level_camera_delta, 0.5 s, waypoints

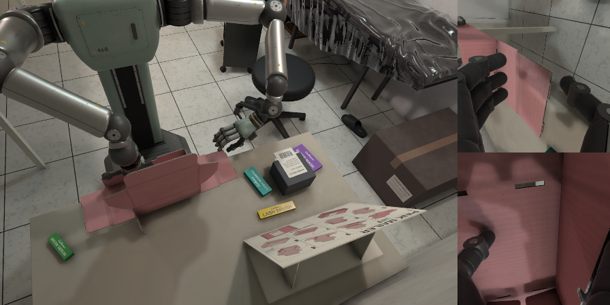R -237 871 482, 1 98 17, -42 -15 90, 92, tips 0 -55 144, 23 56 147, 0 55 147, -23 54 146. L 48 867 647, -70 64 -32, 58 77 28, 61, tips 0 40 145, 23 -38 147, 0 -39 147, -23 -39 146. Base. Camera 898, 6 81 58, 100 -7 0

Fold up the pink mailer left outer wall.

R497514503506500503499t500500501i500499500m500499500r500499500 L471509482499498502501i500500500m500499500r500499500 B500500500
